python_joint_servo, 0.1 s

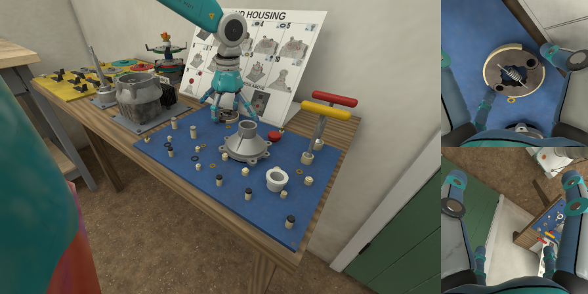R joints 121 70 -77 96 127 -109 -32, 383 -249 1301, 0 0 -100, 0 100 0, 126, tips 0 -73 123, 72 0 123, 0 72 123, -72 0 123. L joints 66 64 -90 77 -87 60 37, 495 427 821, 0 1 -100, 98 19 0, 81, tips 0 47 123, 96 0 109, 0 -47 123, -96 0 109. Torso joints 482. Base. Head 47 37. Camera 135 64 1089, 54 58 -61, 73 -68 0
right.servo_j([2.116, 1.225, -1.353, 1.671, 2.209, -1.904, -0.564])
right.gripper.move(0.126)
right.move_thumb(0.000, -0.073, 0.123)
right.move_index(0.072, 0.000, 0.123)
right.move_middle(0.000, 0.072, 0.123)
right.move_ring(-0.072, 0.000, 0.123)
left.servo_j([1.147, 1.118, -1.570, 1.339, -1.517, 1.048, 0.642])
left.gripper.move(0.081)
left.move_thumb(0.000, 0.047, 0.123)
left.move_index(0.096, 0.000, 0.109)
left.move_middle(0.000, -0.047, 0.123)
left.move_ring(-0.096, 0.000, 0.109)
torso.move(0.482)
base.move(0.000, 0.000, 0.000)
head.move(0.823, 0.653)

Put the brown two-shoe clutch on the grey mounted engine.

left.servo_j([1.147, 1.119, -1.570, 1.342, -1.519, 1.047, 0.644])
left.gripper.move(0.078)
left.move_thumb(0.000, 0.044, 0.123)
left.move_middle(0.000, -0.045, 0.123)
head.move(0.822, 0.652)
